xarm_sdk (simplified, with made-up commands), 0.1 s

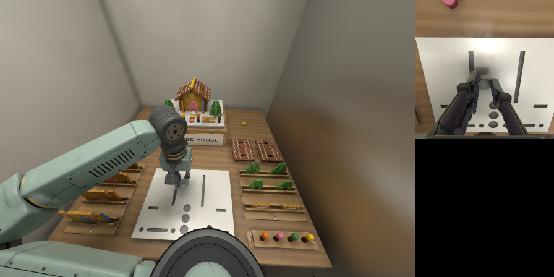R 494 89 66, 0 -1 -100, -4 -100 1, 21. Base. Head 0 43. Camera 240 0 504, 73 0 -68, 0 -100 0
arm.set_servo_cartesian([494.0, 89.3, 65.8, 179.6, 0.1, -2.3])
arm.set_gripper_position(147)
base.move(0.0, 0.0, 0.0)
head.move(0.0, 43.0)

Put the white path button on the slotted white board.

arm.set_servo_cartesian([493.4, 89.1, 66.4, 179.7, -0.2, -2.3])
arm.set_gripper_position(105)
base.move(-43.0, -11.4, 0.0)
